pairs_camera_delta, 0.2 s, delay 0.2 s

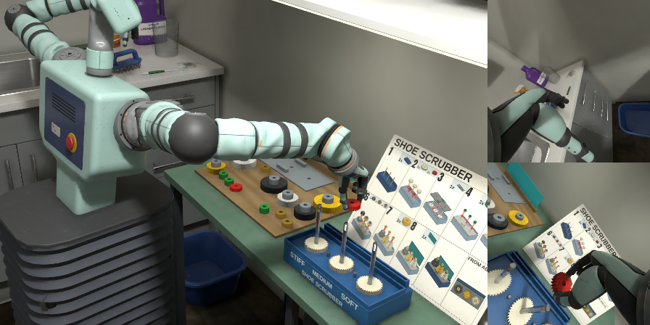R 242 88 1290, 2 91 40, 79 -27 55, 18, tips 13 18 104, 13 59 105, 5 37 53. L -380 -410 1954, -2 89 45, -19 44 -88, 81, tips 13 10 103, 18 -89 104, 3 -90 105. Base. Camera 862, 2 -89 -45

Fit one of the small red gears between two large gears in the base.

R: position x=+7 y=+89 z=-29 rotation rx=-0.4 ry=+0.6 rz=+0.3 grip=-15 thumb thumb_x=+1 thumb_y=+15 thumb_z=-4 index index_x=+2 index_y=-15 index_z=-4 middle middle_x=+0 middle_y=+0 middle_z=+0 | L: position x=+0 y=+0 z=+0 rotation rx=-0.1 ry=+0.0 rz=+0.0
